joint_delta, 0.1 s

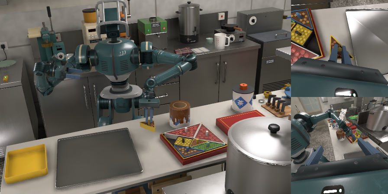R joints 54 43 -18 97 -51 87 -49, 431 -154 385, -13 96 -24, 98 16 10, 110. L joints 93 56 -105 115 -131 59 68, 538 227 136, 64 -4 -77, -8 -100 -1, 13. Torso joints 427. Base. Camera 2067 320 1008, -90 -6 -43, -4 100 -6

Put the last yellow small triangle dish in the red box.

R496500500501499499498500 L520574471452598371283487 T502 B500500500
